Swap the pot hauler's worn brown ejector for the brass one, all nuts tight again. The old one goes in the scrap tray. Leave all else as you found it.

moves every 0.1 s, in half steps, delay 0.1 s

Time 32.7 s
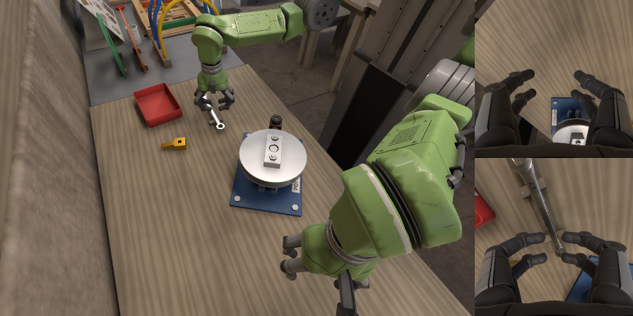C553 R483633401499600502599502485018t518483629i518516628m482516628r482485628e553569433 L533610274500600500401500517062t518539647i518461646m482461646r482539646e585563329

R562444417497594501500t500497502
R570444419497596501500
R573444421496596498500
R575446421496594498500
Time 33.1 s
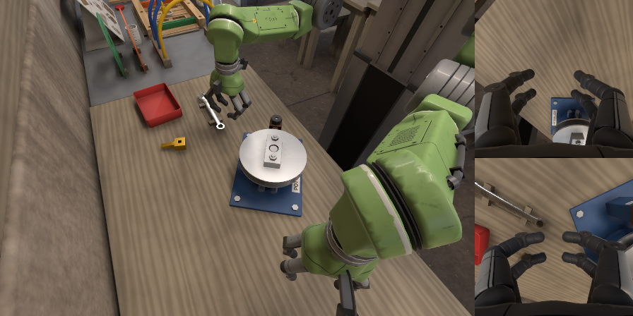C553 R495623385498600502572503431025t518480631i518520631m482520630r482480631e555569433 L533610274500600500401500517062t518539647i518461646m482461646r482539646e585563329

R575452421496596498500e490494484
R575462421496596498500
R572476424496592498500
R566490430498584499500
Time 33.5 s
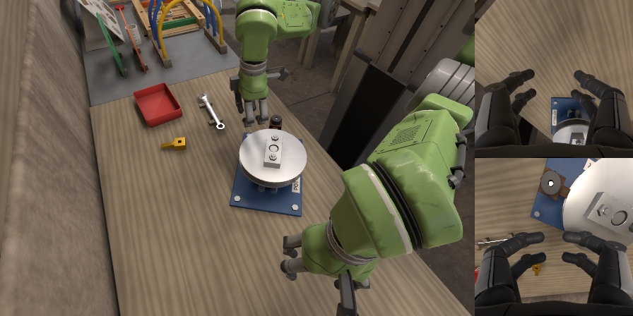C553 R511613368499600501511501401025t518480631i518520631m482520630r482479631e553569430 L533610274500600500401500517062t518539647i518461646m482461646r482539646e585562329

R548500448499562497500
R529504470499538497500
R513502488498518499500
hold
